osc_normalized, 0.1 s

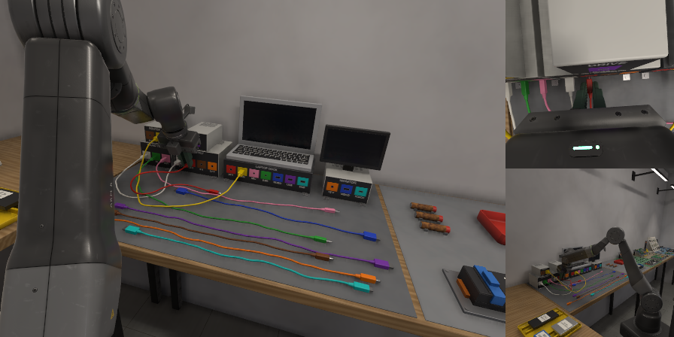R 608 357 48, 41 12 -90, 29 -96 0, 10. Base. Camera 27 -227 392, 79 46 -40, 53 -85 6

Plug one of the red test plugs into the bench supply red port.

[0.004, -0.003, 0.001, 0.000, 0.000, 0.000, 1.00, 0.000, 0.000, 0.000]
